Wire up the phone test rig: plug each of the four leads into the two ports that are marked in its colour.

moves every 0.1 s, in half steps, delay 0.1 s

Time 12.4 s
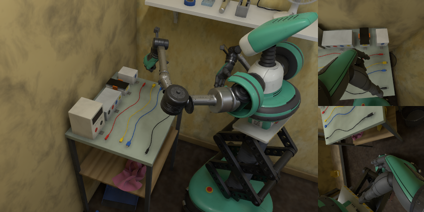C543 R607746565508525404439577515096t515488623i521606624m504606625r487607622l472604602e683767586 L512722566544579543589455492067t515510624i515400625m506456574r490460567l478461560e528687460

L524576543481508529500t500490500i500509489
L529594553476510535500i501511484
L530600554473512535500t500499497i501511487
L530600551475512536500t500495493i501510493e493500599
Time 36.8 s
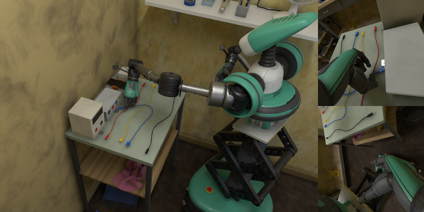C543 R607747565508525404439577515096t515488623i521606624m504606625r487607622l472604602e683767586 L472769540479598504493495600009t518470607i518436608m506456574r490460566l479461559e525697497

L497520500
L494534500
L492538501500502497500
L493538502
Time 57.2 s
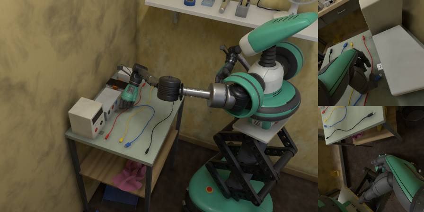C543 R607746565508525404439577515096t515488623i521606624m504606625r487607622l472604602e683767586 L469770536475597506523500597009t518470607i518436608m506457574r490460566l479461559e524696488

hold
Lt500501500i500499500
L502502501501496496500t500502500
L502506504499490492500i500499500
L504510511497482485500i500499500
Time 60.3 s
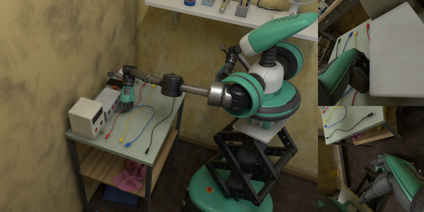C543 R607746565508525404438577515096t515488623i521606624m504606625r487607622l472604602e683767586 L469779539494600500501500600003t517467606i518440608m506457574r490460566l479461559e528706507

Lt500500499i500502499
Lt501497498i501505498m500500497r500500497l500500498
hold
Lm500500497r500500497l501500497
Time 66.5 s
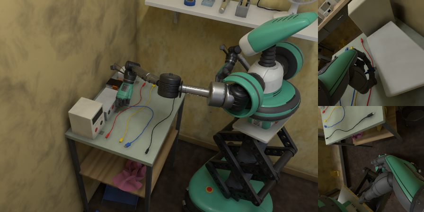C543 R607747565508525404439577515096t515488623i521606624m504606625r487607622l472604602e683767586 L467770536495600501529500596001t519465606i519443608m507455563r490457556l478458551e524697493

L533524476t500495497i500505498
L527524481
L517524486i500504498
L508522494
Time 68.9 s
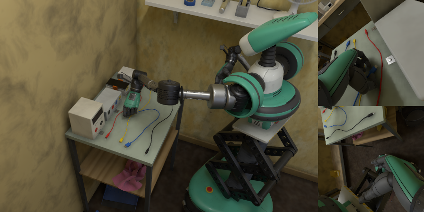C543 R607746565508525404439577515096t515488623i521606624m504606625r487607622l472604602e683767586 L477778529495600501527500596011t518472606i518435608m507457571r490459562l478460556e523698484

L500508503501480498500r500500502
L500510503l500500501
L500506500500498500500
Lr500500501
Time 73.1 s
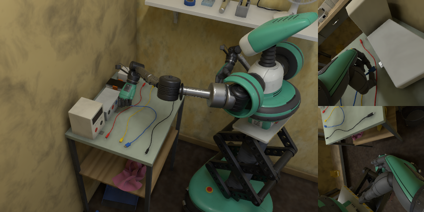C543 R607746565508525404439577515096t515488623i521606624m504606625r487607622l472604602e683767586 L470768536496600502540499592002t518466606i518442608m507455564r490457557l478459552e524695488

L485500506
L489498504502502501500
L493498502
hold
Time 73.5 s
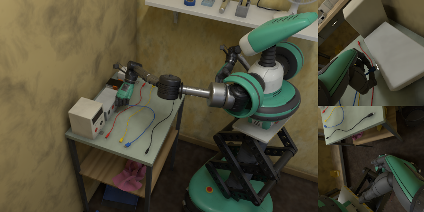C543 R607747565508525404439577515096t515488623i521606624m504606625r487607622l472604602e683767586 L467768537496600503541499591002t518466606i518442608m507455564r490457557l478459552e524696490

hold
hold
L496500499498500499500
L492500501
L493502502
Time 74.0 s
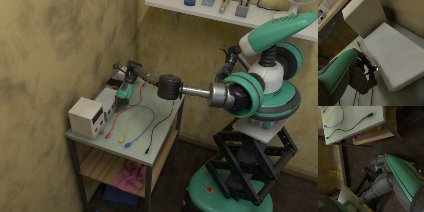C543 R607746565508525404439577515096t515488623i521606624m504606625r487607622l472604602e683767586 L466768537496600503542499591002t518466606i518442608m507455564r490457557l478459552e524696491

hold
hold
hold
L499500502
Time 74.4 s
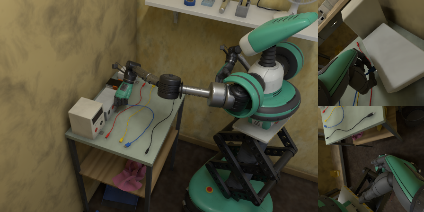C543 R607746565508525404439577515096t515488623i521606624m504606625r487607622l472604602e683767586 L465769537496600502542499591002t518466606i518442608m507455564r490457557l478459552e524696492

L500500503
hold
hold
hold
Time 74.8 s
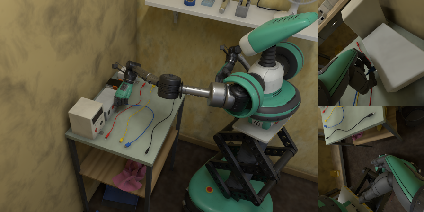C543 R607746565508525404439577515096t515488623i521606624m504606625r487607622l472604602e683767586 L465769538496600502542499591003t518466606i518442608m507455564r490457557l478459552e524696492

L503500500
L506500500
hold
hold
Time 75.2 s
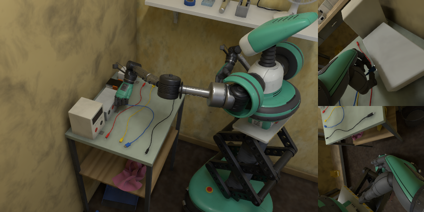C543 R607747565508525404439577515096t515488623i521606624m504606625r487607622l472604602e683767586 L466769538496600502542499591002t518466606i518442608m507455564r490457557l478459552e524696492

hold
L497498500
L494498500
hold
L497500500
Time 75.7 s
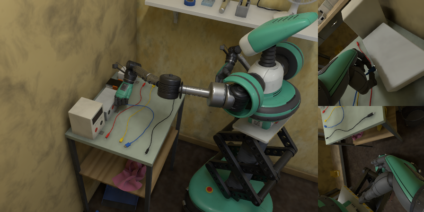C543 R607746565508525404439577515096t515488623i521606624m504606625r487607622l472604602e683767586 L466769538497600502542499591002t518466606i518442608m507455564r490457557l478459552e524696492

hold
hold
hold
Lt501493497i502507495m500500501r500501501l501500501
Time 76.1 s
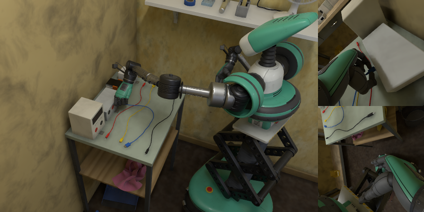C543 R607746565508525404439577515096t515488623i521606624m504606625r487607622l472604602e683767586 L465769538496600502542499591002t518466606i518442608m507455564r490457557l478459552e524696492

L497500500t502487494i503512491
L490500502500496500500t502484492i503515490l501500500
L485500506500492500500m500500499r500499499l500500499
L486500504t502484492i503516490
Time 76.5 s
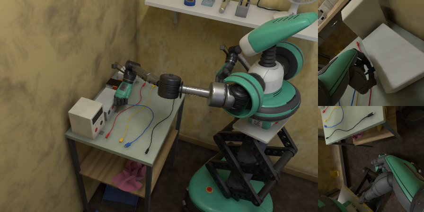C543 R607746565508525404438577515096t515488623i521606624m504606625r487607622l472604602e683767586 L465769538497600502540499592001t517465606i519442607m507455565r490458558l479459553e524697493

L491500505t504485493m500500498
Ll500499499
hold
Lt505484492i503518488r500500499
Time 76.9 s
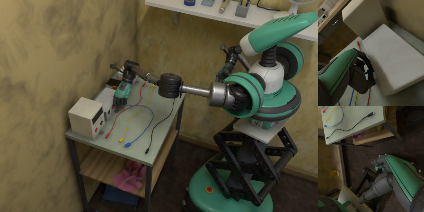C543 R607746565508525404438577515096t515488623i521606624m504606625r487607622l472604602e683767586 L464769538496600502538499592000t515464606i520442608m507455563r490457557l478458551e525697495

L489500507t505483491i503519487
L487500510
Lt506483491
hold
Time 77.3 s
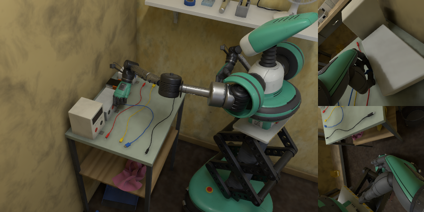C543 R607746565508525404438577515096t515488623i521606624m504606625r487607622l472604602e683767586 L463769538496600502538500592000t515464606i518442608m507455563r490457556l478458551e525698496

hold
L497500503t503491496i502511494
L500498500t499500500i500501500
L501498498t500501500i500499500
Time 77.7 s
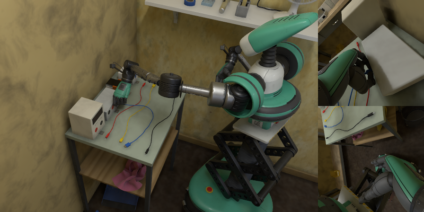C543 R607746565508525404438577515096t515488623i521606624m504606625r487607622l472604602e683767586 L463769538496600502538500592000t515464606i518442608m507455563r490457556l478458551e525698496

Lt500502500i500498500
Lt500502499i500498499
Lt500503500i500498499
Lt501505500i499495499m500501504r500500503l501502502
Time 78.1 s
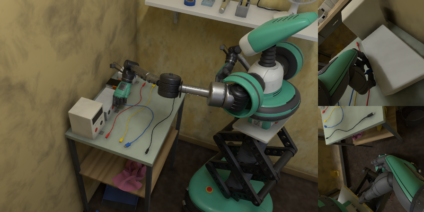C543 R607747565508525404439577515096t515488623i521606624m504606625r487607622l472604602e683767586 L463768538496600502538499592004t515467605i518439608m507455563r490457556l478458551e524697495

Lt502503501i499496500m500502507r500501504l500501503
Lm500502508r500502507l501502506
Lm500500506l500501504
Lt501500500i500501500m499499505r500500503
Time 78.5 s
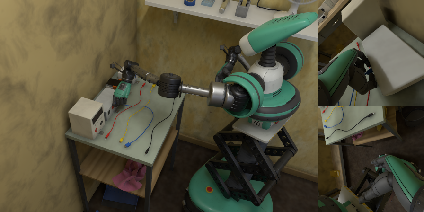C543 R607746565508525404439577515096t515488623i521606624m504606625r487607622l472604602e683767586 L463768538496600502538499592009t516470606i517435608m507458570r490459561l478460555e525697495

L507500498502494507500r500500502l500500502
L515502494503488515500r500500502
L521502491506484521500m500500501r500501503e496488473
L523504491508482522500l501500501
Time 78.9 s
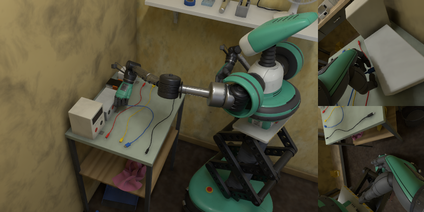C543 R607747565508525404439577515096t515488623i521606624m504606625r487607622l472604602e683767586 L465769537489599503533500594009t517470606i518435608m506457574r490459564l478460558e524697493

L519506493506484521500
L515508494504486517500l500500501
Ll500501501
hold
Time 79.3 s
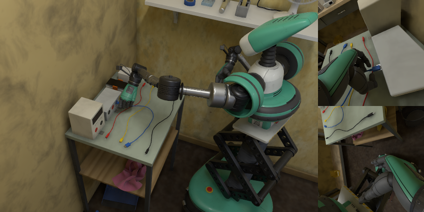C543 R607747565508525404439577515096t515488623i521606624m504606625r487607622l472604602e683767586 L468770536476597506523500597009t517470606i518435608m506457574r490460566l479460559e524695488

hold
Lt500495500i500505500
hold
Li500505500
Li500505500
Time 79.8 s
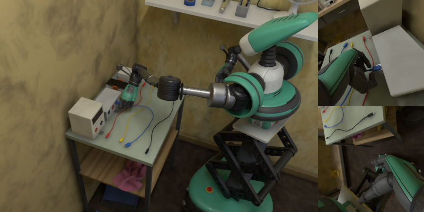C543 R607746565508525404439577515096t515488623i521606624m504606625r487607622l472604602e683767586 L468770536476597506523500597004t517467606i518439608m506457574r490460566l479461559e524696488

Li500505500
Lt500499500i501505500
Lt500498500i501505500
Lt500497500i501505499
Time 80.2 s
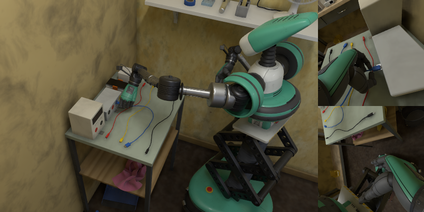C543 R607747565508525404439577515096t515488623i521606624m504606625r487607622l472604602e683767586 L468770536476597506523500597000t517465606i518444608m506457574r490460566l479461559e524696488

Lt500497500
Lt501501499i500501499
Lt501494496i501507496m500500499r500500498l500499499
Lt502488493i502512492m500500497r500500497l501500497
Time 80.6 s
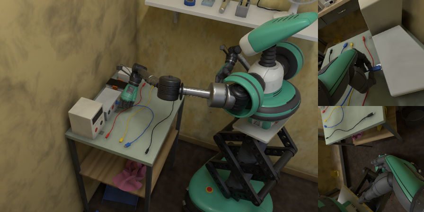C543 R607746565508525404439577515096t515488623i521606624m504606625r487607622l472604602e683767586 L468770536476597506523500597000t517464607i519447608m506457574r490460566l479461559e524696488

Lt502485491i503515490
Lm500500497r500500497l501499497
Lt502487493m500500497r500500497l501500497
Lm500500497r500500497
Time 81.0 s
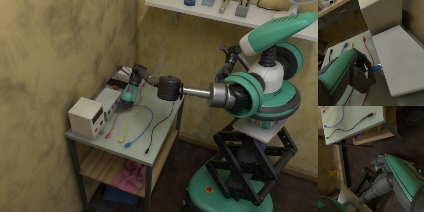C543 R607746565508525404439577515096t515488623i521606624m504606625r487607622l472604602e683767586 L468770536476597506523500597000t518461604i520450606m506457571r490460563l479461557e524696488

Lt501491496i502509495m500500497r500500497l500500498
Lt501495499i501505498m500500497r500500497l500500498
L497498500t500495499m500500497l500500498
L492500504i501506497m500500497r500499498l500499498
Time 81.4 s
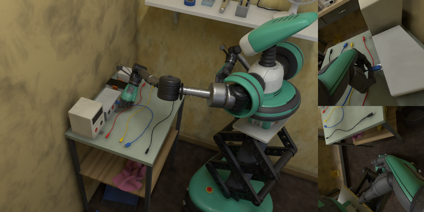C543 R607746565508525404439577515096t515488623i521606624m504606625r487607622l472604602e683767586 L468770536476597506523500597000t518461604i519450606m506456568r491460560l479461554e524696488

L486500507t501493496i501508495m500500497
L482500509t502491496i501510494m500499498r499499499
L481500510t502491496i502510494r499499499l500499499
L485500508t503488494i503511492m500499500
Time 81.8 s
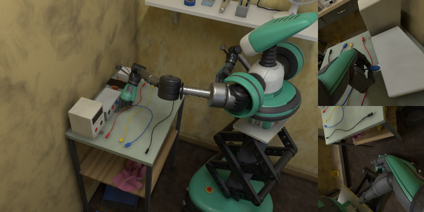C543 R607746565508525404438577515096t515488623i521606624m504606625r487607622l472604602e683767586 L467770537476597506523500597000t517460605i520451607m506456563r490459557l479460552e524696490

L489500507t503487493i503513491r500499499l500499499
Lt503486492i503514490r500498499
hold
Lt503485491
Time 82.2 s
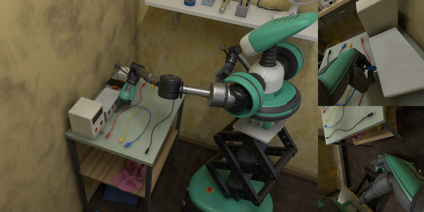C543 R607746565508525404438577515096t515488623i521606624m504606625r487607622l472604602e683767586 L465769537475597506523500597000t516460605i519451607m506455562r490458556l478458551e524696491

hold
L494502500t503486492i503513490
Lt503492495i502506494m500500502r500501502l501501503
Lt502501499i500496498m500501508r500501504
L497504500t501507501i499489500m500503509r500502509l500501505
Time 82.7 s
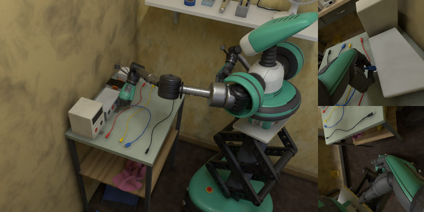C543 R607746565508525404438577515096t515488623i521606624m504606625r487607622l472604602e683767586 L465769537475597506523500597000t516460605i519450607m506455562r490458557l479459552e524696491

Lm500501511r500502507l500501504
Lt501506501i499493501m500500509
Li499496500m500499508r500500502l500500502
Lt500501500l500500502
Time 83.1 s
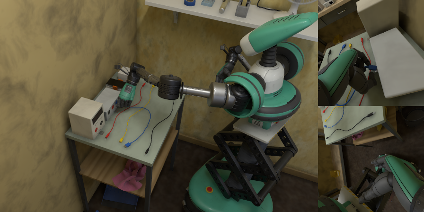C543 R607746565508525404438577515096t515488623i521606624m504606625r487607622l472604602e683767586 L465769537475597506522500597004t518466606i518439608m506456573r490460565l478460557e524696491

Li500500499m500501504r500500501
Li500502499
Ll500500501
Lt500499500i500503498
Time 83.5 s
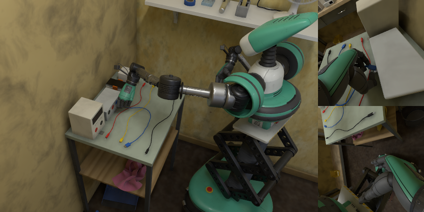C543 R607746565508525404438577515096t515488623i521606624m504606625r487607622l472604602e683767586 L465770537475597506522500597006t517467606i518437609m506456578r490460566l478460559e524696491

L496502507i501504498m499501500
L498504509l501501501
L498506512i501505498m499501499
L498508514m500501499
L500508516m500501498
